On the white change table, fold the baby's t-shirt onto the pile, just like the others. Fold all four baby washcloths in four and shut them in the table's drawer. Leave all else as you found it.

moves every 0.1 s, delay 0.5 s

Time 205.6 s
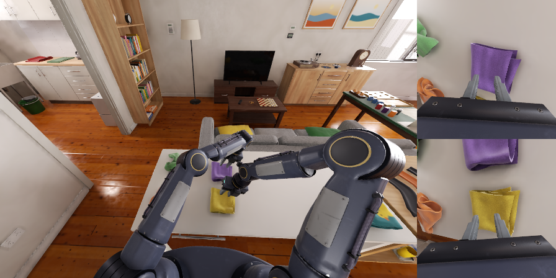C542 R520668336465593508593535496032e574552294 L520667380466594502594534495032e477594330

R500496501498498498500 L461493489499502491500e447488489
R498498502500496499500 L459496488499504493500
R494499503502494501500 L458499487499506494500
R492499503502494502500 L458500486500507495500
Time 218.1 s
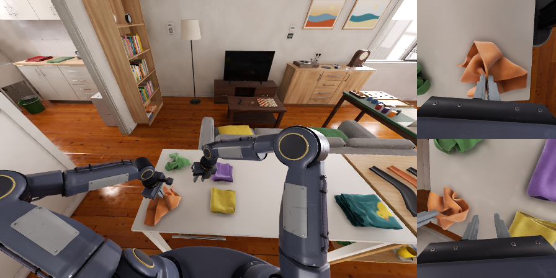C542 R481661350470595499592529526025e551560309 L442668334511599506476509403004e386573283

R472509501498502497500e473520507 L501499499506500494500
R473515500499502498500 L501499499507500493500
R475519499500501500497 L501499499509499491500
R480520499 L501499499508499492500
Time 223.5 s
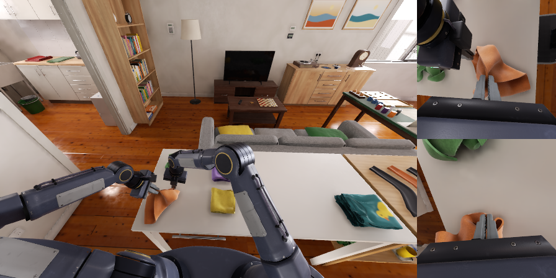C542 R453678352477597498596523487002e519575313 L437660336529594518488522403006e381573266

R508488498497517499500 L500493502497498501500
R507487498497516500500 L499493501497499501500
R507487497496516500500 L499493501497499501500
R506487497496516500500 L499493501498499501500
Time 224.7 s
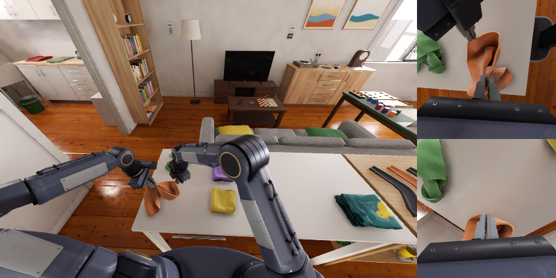C542 R461661349478597502559515421002e521561302 L435651339523597506492508401006e384569271

R507485494496516500500 L500495502497500501500
R506485494497516500500 L500495501498499501500
R505487494497513499500 L500495501498499501500
R504490495498510500500
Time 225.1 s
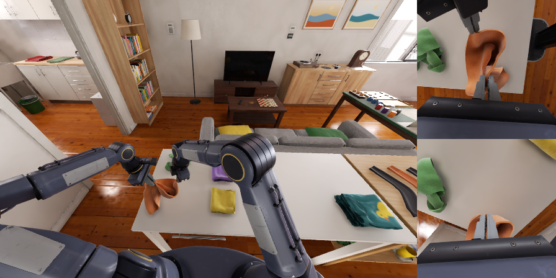C542 R463656347478598502541511410002e522556297 L434650340522597503493505400006e385569273

R503495497499505500500
hold
L501498499
hold
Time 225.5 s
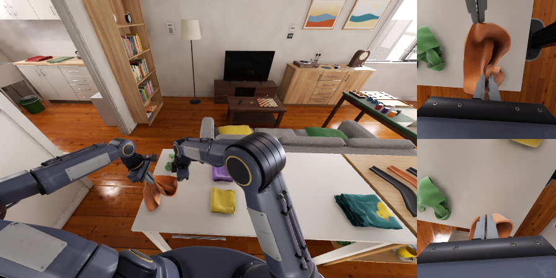C542 R466649345479598501517505402002e522552292 L434647341521598499494500400006e386569275

hold
R501499499500501500500
hold
hold
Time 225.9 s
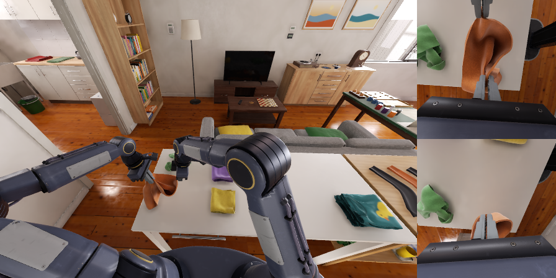C542 R466648344479598501513504401002e523552291 L434647341521598499494500400006e386569275

hold
R502499499 L500499499
R505498499
R506498498500501500500 L500498499
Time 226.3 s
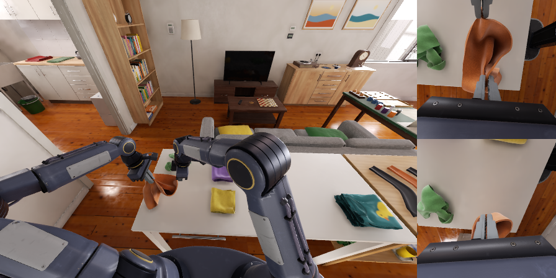C542 R466648344479598501512504401002e522552291 L434647341521598499494500400006e386569275

R506498497499502500500 L500497499
R506498497 L500497499500499500500
R507497498500502500500
R507497498 L500498500
R506497498500501500500 L500497500
R506498498499501500500
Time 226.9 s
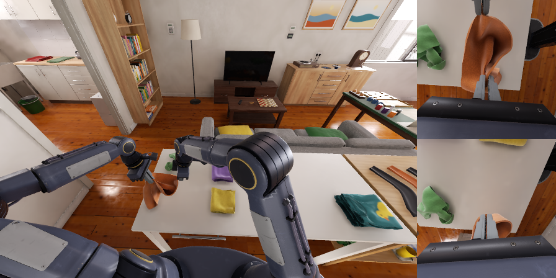C542 R468648344479598501511504401002e524551291 L433647341521598499494500400006e386569275

R506498497499502500500 L501498499
R506498497 L500498499
R506497497 L500497499
R506497498500501501500 L500497499
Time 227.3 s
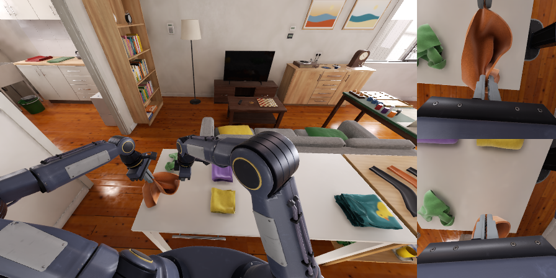C542 R470647344480598502509503400002e525549290 L433646342521598499495500400006e386569275

R506497498500502501500
R506498498500502500500 L500498500
R506498498 L500497500
R506497498500501500500
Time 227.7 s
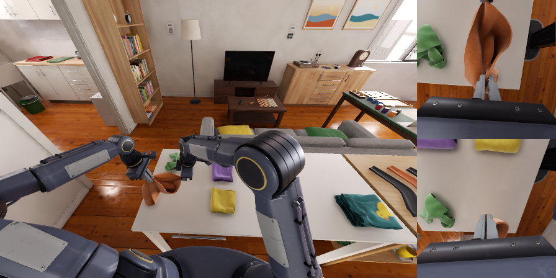C542 R472646343480598501508503400002e527548289 L433646342521598499495500400006e386568275

R507497498499502500500 L500498499
R507497497 L500497499
R506498497500502500500 L500497499
R506498498 L500498499
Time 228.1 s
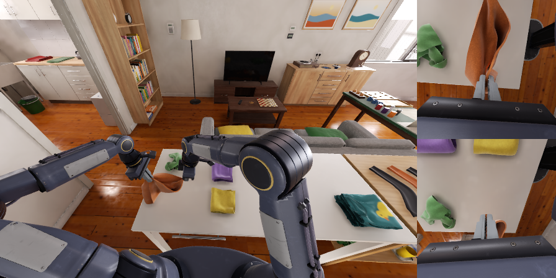C542 R475645342479598501506503400002e529547288 L432645342521598499495500400006e386568275

R506497498500501500500 L500498500
R507497498499501500500e506499501 L500497500
R507498498499502500500e506499501 L500497499
R507498498e504499499
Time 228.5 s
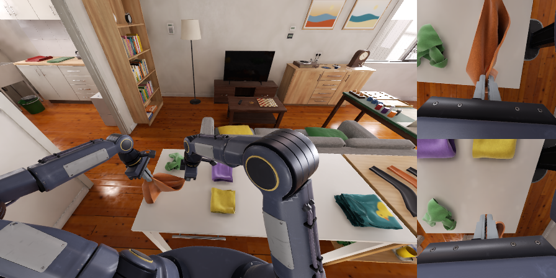C542 R477644342479598501503502400002e530546287 L432644342521598499495500400006e386568274

R506497497500501500500e503498498 L499498499
R506497497e503498498 L499498499500500500500
R507498498500502499500e503498498 L500497499
R507498498 L500497500
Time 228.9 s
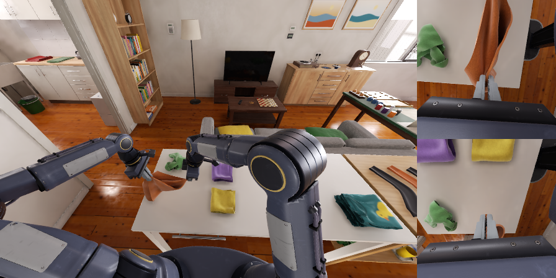C542 R479644341479598501501501400002e533546287 L432643342521598499495500400006e386568274

R507497497500501500500
R507498497499502500500 L500498499
R507498498 L499498499
R506498499
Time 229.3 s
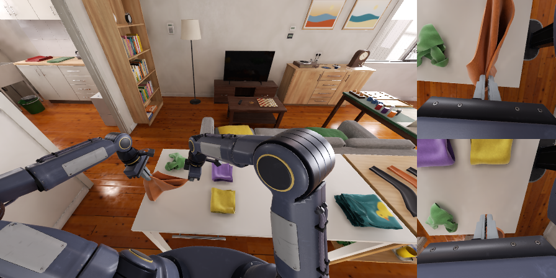C542 R481643341479598501500501400002e534545286 L431643342521598499495500400006e386568274

hold
hold
hold
hold
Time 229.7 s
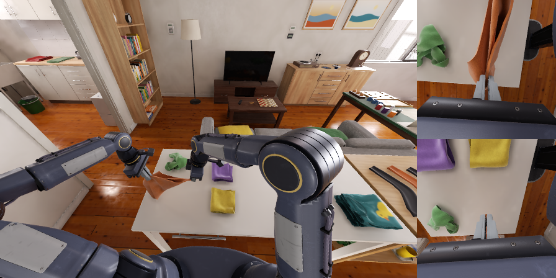C542 R483642340479598501498500400002e536544285 L431642343521598499495500400006e386568274

hold
hold
hold
hold
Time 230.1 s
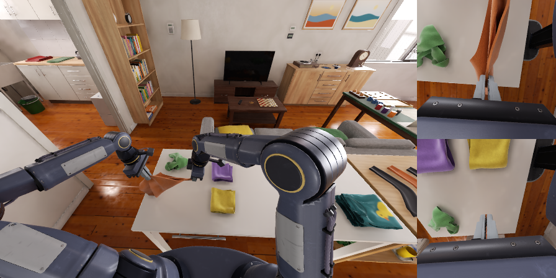C542 R484642340478598501498500400002e536544285 L431642343522598499495500400006e386568274

hold
hold
hold
hold
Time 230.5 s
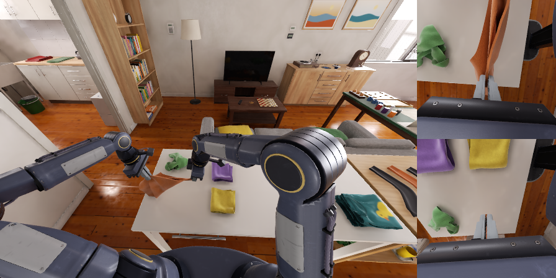C542 R484642340478598501498500400002e536544285 L431642343522598499495500400006e386568274

hold
hold
hold
hold
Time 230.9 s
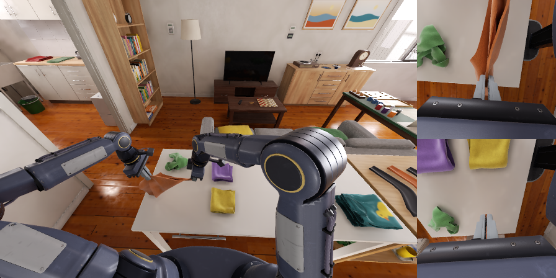C542 R484642340478598501498500400002e536544285 L431642343522598499495500400006e386568274

hold
hold
R504500499
R505500499
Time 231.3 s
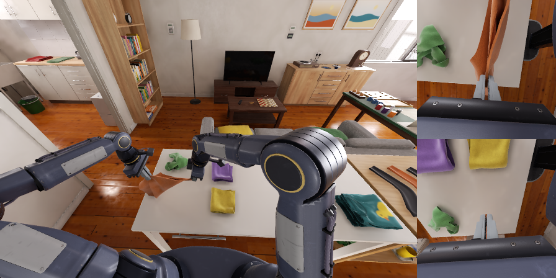C542 R484642340478598501498500400002e536544285 L431642343522598499495500400006e386568274

R506500499
R506500499
R507500499
R507500499
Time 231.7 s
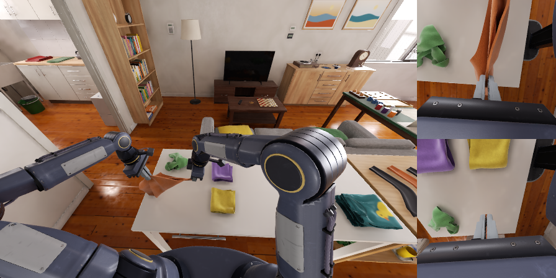C542 R484642340478598501498500400002e536544285 L431642343522598499495500400006e386568274

R507499499
R507499499
R507500499
R507500499
